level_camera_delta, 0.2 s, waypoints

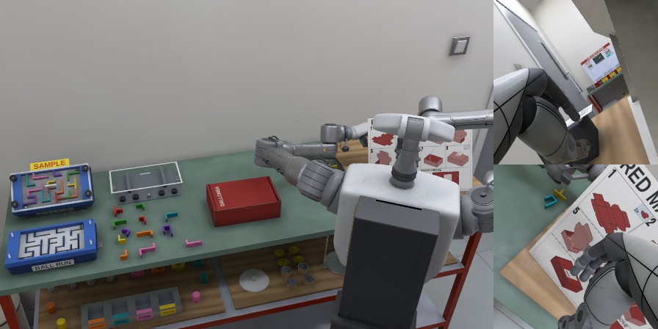R 610 1083 1587, 13 94 -33, -35 35 87, 59, tips 12 13 134, 25 88 136, 6 89 135, -11 89 131. L 571 1177 1859, 67 72 17, -69 70 -18, 17, tips 15 -28 134, 17 -74 135, 7 -47 80, -11 -44 71. Base. Camera 1274, 1 57 82, 100 -1 0

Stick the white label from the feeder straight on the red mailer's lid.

R500500500500500500499t500500500i500500500r500500500 L530504507500499500501t500500500i500500500m500500500r500500500 B500500500
